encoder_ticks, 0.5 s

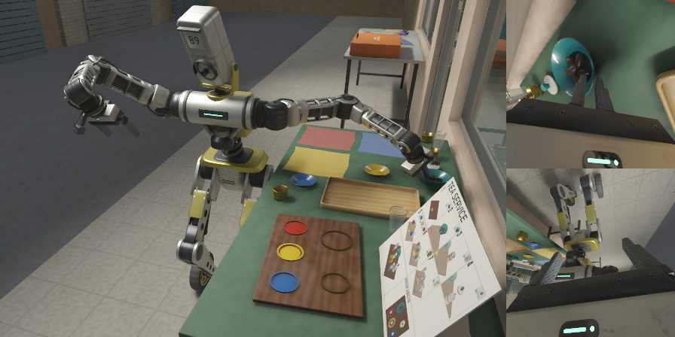R joints -46 142 52 82 153 -112 40, 369 -217 265, -57 17 -81, -10 -99 -14, 110. L joints 89 133 -102 78 -122 74 -2, -78 783 35, -40 41 -82, 57 -59 -57, 17. Torso joints 292. Base. Camera 1401 568 755, -85 -27 -45, -31 95 0
1528,3667,2641,2978,3788,776,2507,110,3059,3559,891,2932,656,2886,2023,17,292,0,0,2048

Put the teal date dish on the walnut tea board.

1529,3668,2641,2978,3789,776,2508,110,3065,3555,875,2916,656,2870,2020,17,292,0,0,2048
